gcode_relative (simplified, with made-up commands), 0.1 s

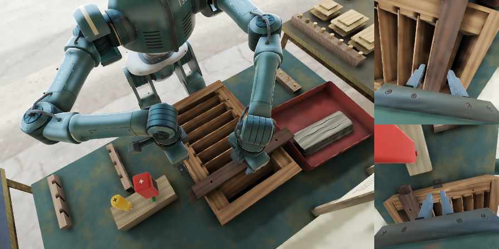R 467 -191 148, -1 0 -100, -100 0 1, 19. L 575 -21 99, -1 -1 -100, 100 0 -1, 56. Base. Camera 708 -236 743, -46 19 -87, 51 86 -8

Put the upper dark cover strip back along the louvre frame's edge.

T2 G91 G1 X0.1 Y0.0 Z-0.5 A0.5 B0.0 C0.0 S15.5
